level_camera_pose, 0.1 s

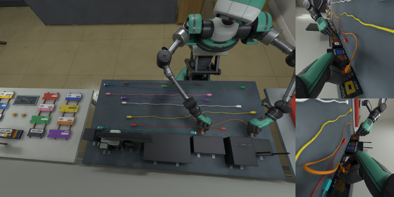R 283 892 165, -6 71 -70, 100 0 -8, 4, tips 16 33 124, 16 60 125, 7 45 63, -10 43 56, -21 42 51. L 580 891 137, -3 70 -71, 100 1 -4, 3, tips 15 -35 124, 15 -61 126, 7 -45 64, -10 -43 56, -22 -42 51. Base. Camera 939, -8 91 41, 100 8 0
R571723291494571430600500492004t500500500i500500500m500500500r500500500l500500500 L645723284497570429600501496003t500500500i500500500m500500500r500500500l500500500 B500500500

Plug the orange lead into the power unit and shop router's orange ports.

R571723291494571430600500492000t501507498i501493498l500500499 L645723284497570429600501496000t501492498i501509497r500500499l501501501
